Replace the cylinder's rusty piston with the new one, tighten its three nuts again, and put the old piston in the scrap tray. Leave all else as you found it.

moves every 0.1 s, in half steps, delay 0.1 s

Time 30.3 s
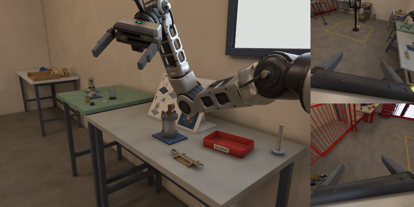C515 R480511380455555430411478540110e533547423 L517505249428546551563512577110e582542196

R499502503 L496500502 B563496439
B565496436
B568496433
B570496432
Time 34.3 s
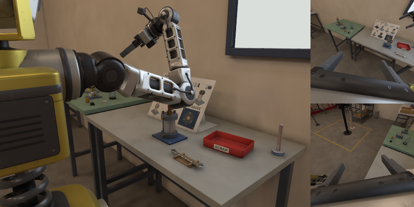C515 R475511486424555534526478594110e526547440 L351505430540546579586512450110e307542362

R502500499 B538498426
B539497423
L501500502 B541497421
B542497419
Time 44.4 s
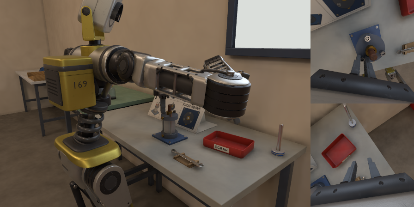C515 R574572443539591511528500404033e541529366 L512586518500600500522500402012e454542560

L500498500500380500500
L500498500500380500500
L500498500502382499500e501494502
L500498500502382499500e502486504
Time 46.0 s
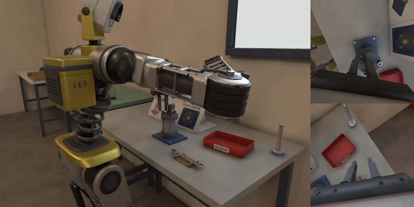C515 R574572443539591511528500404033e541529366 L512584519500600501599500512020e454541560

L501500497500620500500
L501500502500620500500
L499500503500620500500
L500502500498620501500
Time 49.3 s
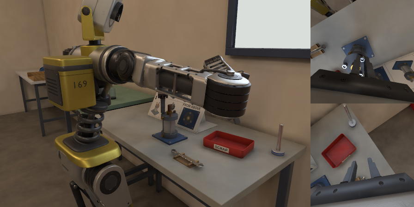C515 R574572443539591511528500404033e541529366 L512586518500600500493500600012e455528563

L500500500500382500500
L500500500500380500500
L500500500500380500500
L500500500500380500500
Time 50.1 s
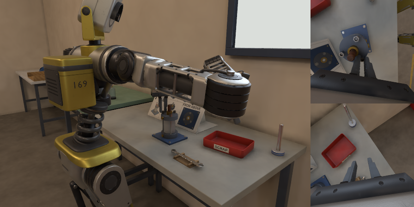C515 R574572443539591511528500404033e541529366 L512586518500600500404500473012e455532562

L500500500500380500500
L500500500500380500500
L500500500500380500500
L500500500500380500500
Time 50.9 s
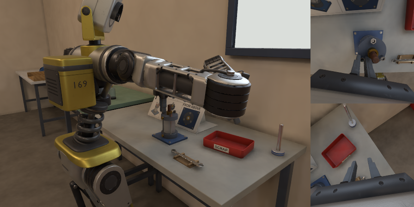C515 R574572443539591511528500404033e541529366 L512586518500600500548500412012e454538561

L500500500500380500500
L500500500500380500500
L500500500500380500500e501506497
L500500500500388500500e501496502
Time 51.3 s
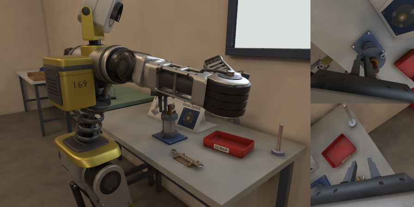C515 R574572443539591511528500404033e541529366 L512586518500600500598500482012e454542560

L500500500500404500500
L500500500500434500510
L500500500500470500508
L500502500500492500500
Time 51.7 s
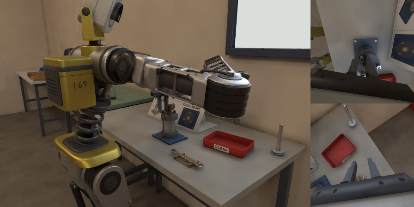C515 R574572443539591511528500404033e541529366 L512586518500600500591500541022e454542560

hold
L500496500500504500500
L500490500500512500500
L500488500500540500500
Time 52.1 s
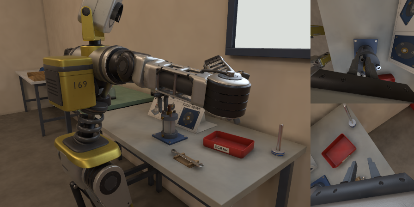C515 R574572443539591511528500404033e541529366 L512586518500600500591500542020e454542560

L500490500500582500500
L500494500500610500500
L502496495498620501500
L500498496500620500500
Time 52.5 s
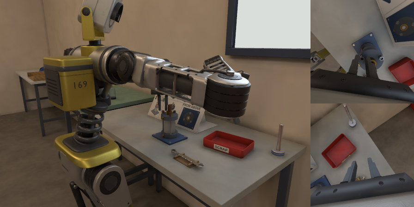C515 R574572443539591511528500404033e541529366 L512584518500600500598500479020e454539561

L500500500500620500500
L501500502500620500500
L500500500498620501500
L500500500500620500500
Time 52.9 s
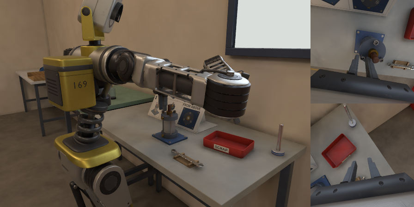C515 R574572443539591511528500404033e541529366 L512584518500600500544500410020e455535561

L500500500500620500500
L500500500500620500500
L500500500500620500500
L500500500500620500500
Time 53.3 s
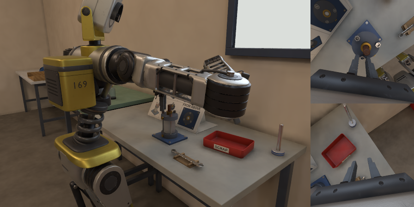C515 R574572443539591511528500404033e541529366 L512584518500600500468500405020e455532562

L500500500498620501500
L500500500498620501500
L500500500500620500500
L500500500500620500500
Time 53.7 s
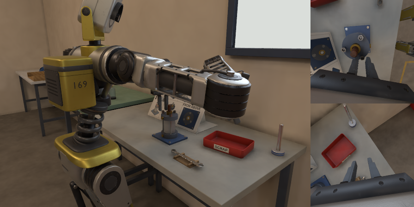C515 R574572443539591511528500404033e541529366 L512584518500600500403500477020e455530562

L500500500500620500500
L501500497500620500500
L500500500500620500500
L500500500500620500500
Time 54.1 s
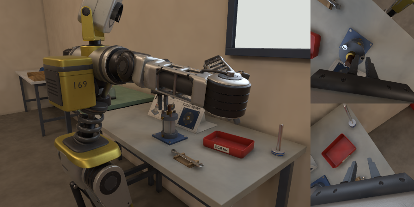C515 R574572443539591511528500404033e541529366 L512584518500600500421500562020e455528563

L499500498498620501500
L501502497500606500500
L501506502500584500500
L501510502500554500500
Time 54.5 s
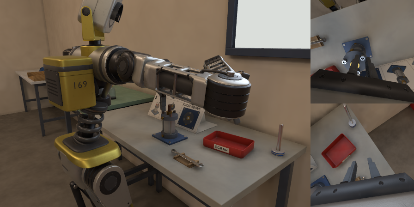C515 R574572443539591511528500404033e541529366 L512584518500600500484500599020e455527563

L500510500500524500500
L500508500
L500504500
hold
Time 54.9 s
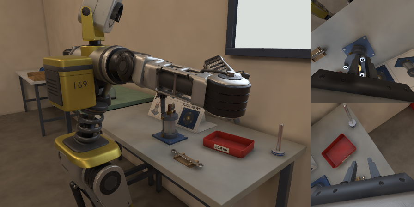C515 R574572443539591511528500404033e541529366 L512586518500600500509500600020e455527563

hold
L500500500500500500480
hold
hold
hold
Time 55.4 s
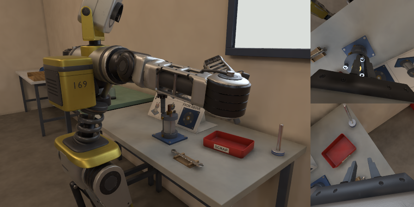C515 R574572443539591511528500404033e541529366 L512586518500600500509500600012e455527563

L500500500500472500500
L500500500500424500500
L500500500500392500500
L500500500500382500500
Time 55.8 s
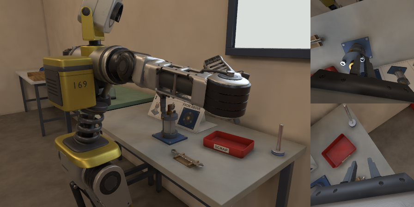C515 R574572443539591511528500404033e541529366 L512586518500600500473500596012e455528563

L500500500500380500500
L499500498500380500500
L499500498500380500500
L499500498500382500500
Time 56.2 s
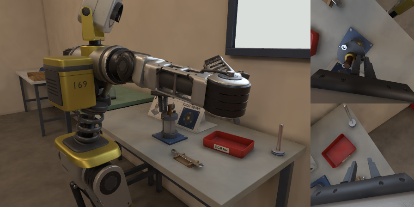C515 R574572443539591511528500404033e541529366 L512586518500600500408500539012e455530563

L499500498500382500500
L499500498500380500500
L500500500500380500500
L500500500500380500500
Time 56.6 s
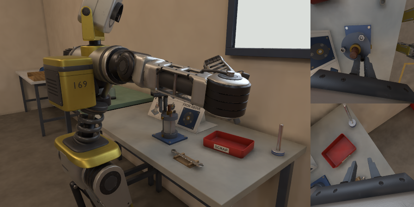C515 R574572443539591511528500404033e541529366 L512586518500600500412500452012e455532562

L500500500500380500500
L500500500500380500500
L500500500500380500500
L500500500500380500500
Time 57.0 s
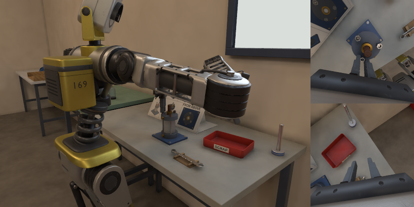C515 R574572443539591511528500404033e541529366 L512586518500600500482500402012e455535562

L500500500500380500500
L500500500502380499500
L500500500502380499500
L500500500500380500500
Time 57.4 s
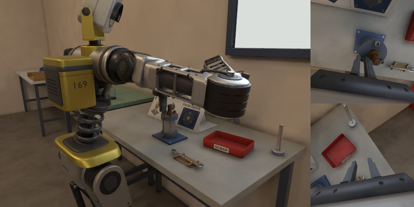C515 R574572443539591511528500404033e541529366 L512586518500600500566500425012e454538561

L500500500500380500500
L500500500500380500500
L500500500500390500500
L500500500500404500500
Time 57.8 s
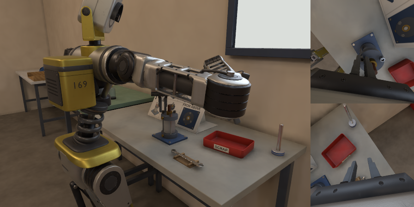C515 R574572443539591511528500404033e541529366 L512586518500600500600500504012e454542560

L500500500500432500510
L500500500500470500508
hold
L500500500500500500500
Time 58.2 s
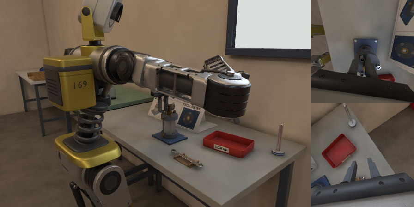C515 R574572443539591511528500404033e541529366 L512586518500600500591500542020e454544559

L500496500500504500500
L500492500500512500500
L500490500500540500500
L500490500500582500500e502462512
L500494500500610500500e502458512
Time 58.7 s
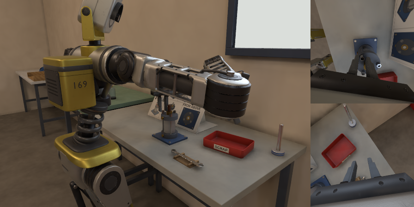C515 R574572443539591511528500404033e541529366 L512584518500600500596500530020e454543559

L500496496498620501500
L499500498500620500500
L501500502500620500500
L500500500500620500500
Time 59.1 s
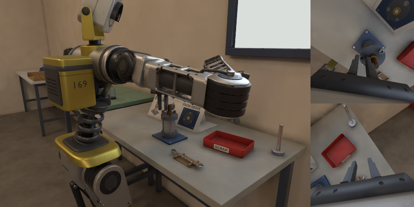C515 R574572443539591511528500404033e541529366 L512584518500600500585500447020e455536561

L501500497500620500500
L500500500500620500500
L500500500498620501500
L500500500498620501500
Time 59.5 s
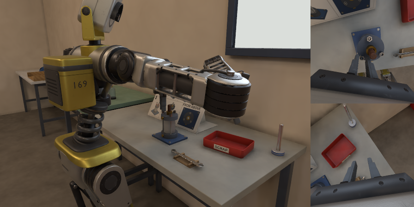C515 R574572443539591511528500404033e541529366 L512584518500600500512500401020e455533562

L500500500500620500500
L500500500500618500500
L500500500500618500500
L500500500500620500500
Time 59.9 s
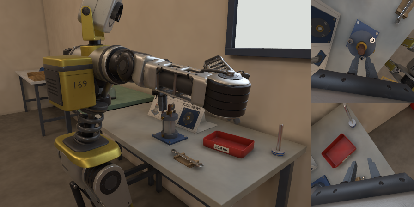C515 R574572443539591511528500404033e541529366 L512584518500600500430500429020e455531562

L500500500500620500500
L500500500500620500500
L500500500498620501500
L500498500498620501500
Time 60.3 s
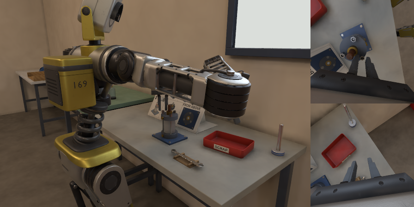C515 R574572443539591511528500404033e541529366 L512584518500600500400500510020e455529563

L500500500500620500500
L500500500500620500500
L500502500500620500500
L502502499500608500500
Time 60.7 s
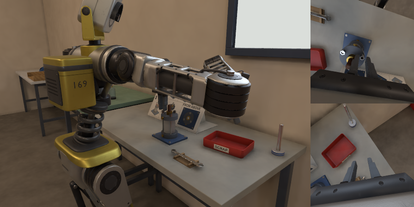C515 R574572443539591511528500404033e541529366 L512583518500600500437500577020e455527563

L500506500500584500500
L500508500500554500500
L500510500500524500500
L500508500
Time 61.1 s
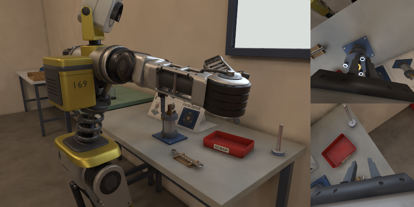C515 R574572443539591511528500404033e541529366 L512585518500600500506500600020e455526563

hold
hold
hold
L500500500500500500480
hold
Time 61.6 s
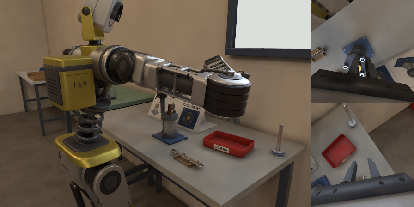C515 R574572443539591511528500404033e541529366 L512586518500600500509500600020e455527563

L500500500
hold
L500500500500472500500
L500500500500426500500
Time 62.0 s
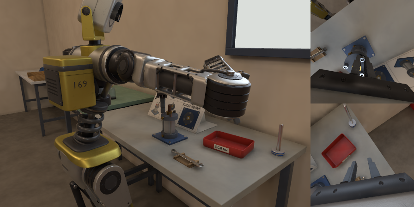C515 R574572443539591511528500404033e541529366 L512586518500600500509500600012e455527563

L500500500500392500500
L500500500500382500500
L500500500500380500500
L500500500500380500500
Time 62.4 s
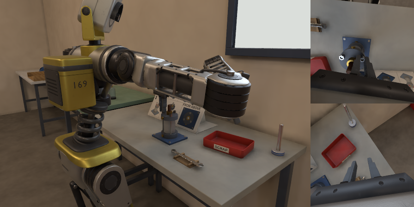C515 R574572443539591511528500404033e541529366 L512586518500600500443500582012e455528563

L500500500500380500500
L500500500500380500500
L500500500500380500500
L500500500500380500500
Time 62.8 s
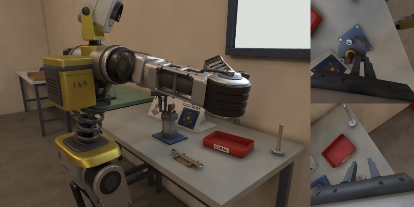C515 R574572443539591511528500404033e541529366 L512586518500600500402500517012e455530562

L500500500500380500500
L500500500500380500500
L500500500500380500500
L500500500500380500500
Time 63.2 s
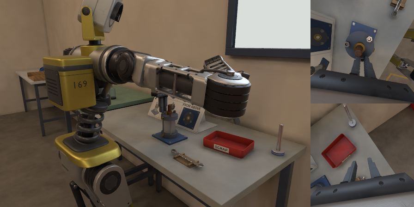C515 R574572443539591511528500404033e541529366 L512586518500600500433500426012e455533562

L500500500500380500500
L500500500500380500500
L500500500500382500500
L500500500500382500500
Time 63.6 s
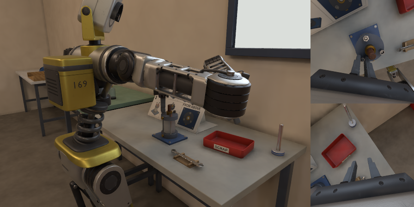C515 R574572443539591511528500404033e541529366 L512586518500600500516500401012e455536562

L500500500500380500500
L500500500500380500500
L500500500500380500500
L500500500500380500500e499508498
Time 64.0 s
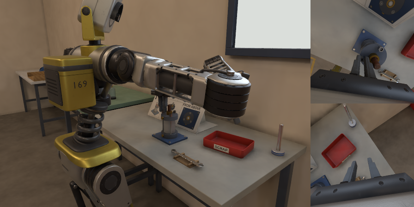C515 R574572443539591511528500404033e541529366 L512585518500600500587500451012e454539561

L500500500500388500500
L500500500500404500500
L500500500500434500510
L500500500500470500508
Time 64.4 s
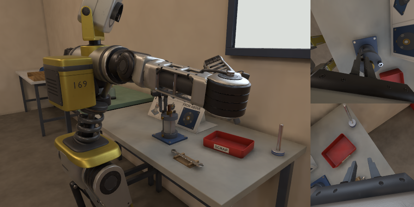C515 R574572443539591511528500404033e541529366 L512585518500600500595500530012e454542560

L500500500500492500500
hold
L500496500500504500500
L500492500500512500500
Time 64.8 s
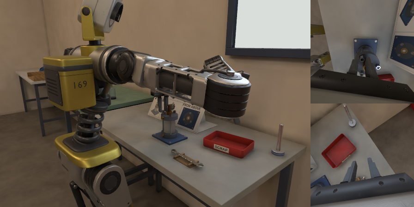C515 R574572443539591511528500404033e541529366 L512585518500600500590500543020e454542560

L500490500500540500500
L500492500500582500500
L500496500500610500500
L500500500500618500500
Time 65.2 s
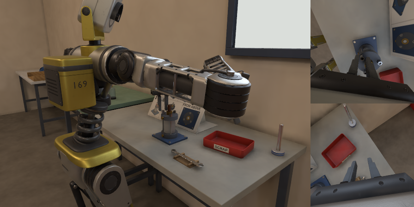C515 R574572443539591511528500404033e541529366 L512584518500600500599500512020e455540560

L499500498500620500500
L500500500500620500500
L500498500500620500500
L500500500500620500500
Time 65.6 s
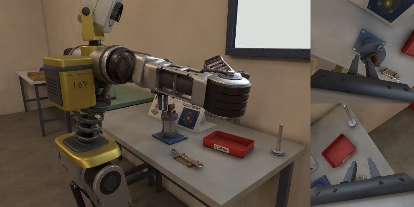C515 R574572443539591511528500404033e541529366 L512584518500600500579500438020e455536561

L502500499500620500500
L500500500500620500500
L500500500500620500500
L500500500500620500500
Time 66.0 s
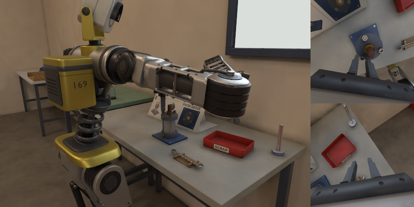C515 R574572443539591511528500404033e541529366 L512584518500600500490500401020e455533562

L500500500500620500500
L500500500500620500500
L500500500500620500500
L500500500500620500500
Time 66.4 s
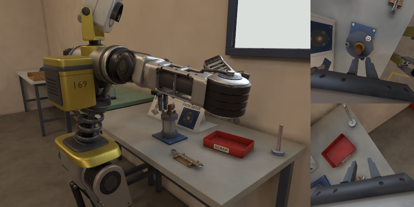C515 R574572443539591511528500404033e541529366 L512584518500600500416500446020e455531562

L500500500498620501500
L500500500500620500500
L500500500500620500500
L500500500500620500500
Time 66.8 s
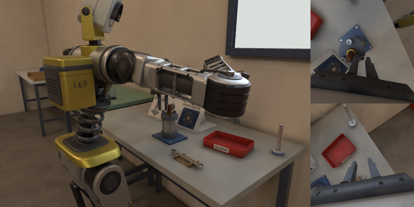C515 R574572443539591511528500404033e541529366 L512584518500600500402500521020e455529563

L500500500500620500500
L500500500500620500500
L500502500500606500500
L500504500500584500500
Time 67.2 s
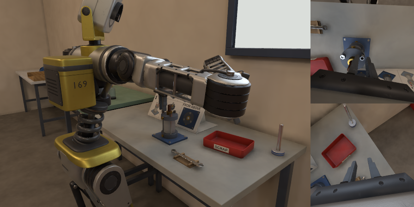C515 R574572443539591511528500404033e541529366 L512584518500600500466500594020e455527563

L500506500500554500500
L500508500500524500500
L500508500
hold
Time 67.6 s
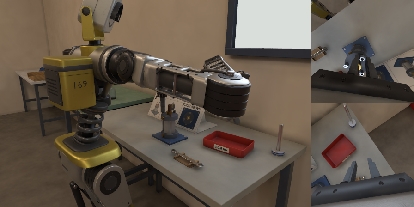C515 R574572443539591511528500404033e541529366 L512585518500600499509501600020e455527563

hold
hold
L500500500500500500480
hold
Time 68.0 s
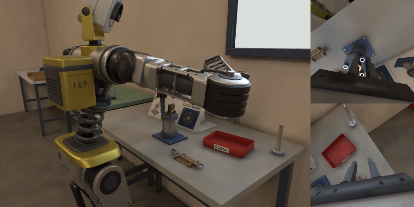C515 R574572443539591511528500404033e541529366 L512585518500600500509500600017e455527563

hold
hold
L500500500500472500500
L500500500500426500500
L500500500500392500500
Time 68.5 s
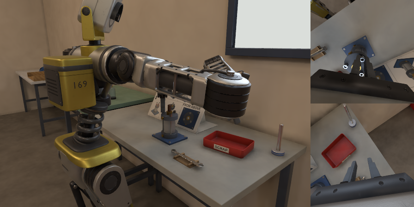C515 R574572443539591511528500404033e541529366 L512585518500600500501500600012e455527563

L500500500500382500500
L500500500500380500500
L500500500500380500500
L500500500500380500500
